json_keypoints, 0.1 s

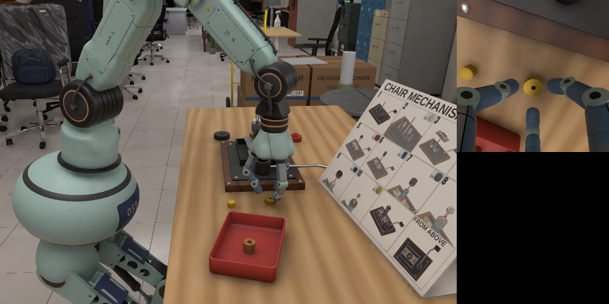R 434 -118 880, -1 1 -100, 100 -3 -1, 39, tips 0 -27 146, 24 14 147, -24 14 147. Base. Camera 454 -907 1304, -14 91 -39, 99 15 0
{"arm": {"points": [434.5, -119.0, 999.7, 404.2, -116.8, 879.8, 463.4, -118.5, 879.5], "thumb": [0.0, -27.4, 146.1], "index": [24.1, 13.9, 146.9], "middle": [-23.9, 13.7, 146.8]}, "base": [0.0, 0.0, 0.000]}

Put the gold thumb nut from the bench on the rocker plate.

{"arm": {"points": [433.5, -118.4, 979.7, 403.4, -116.2, 859.8, 462.7, -117.9, 859.6], "thumb": [0.0, -28.2, 146.2], "index": [24.2, 14.1, 146.9], "middle": [-23.8, 14.4, 146.7]}}
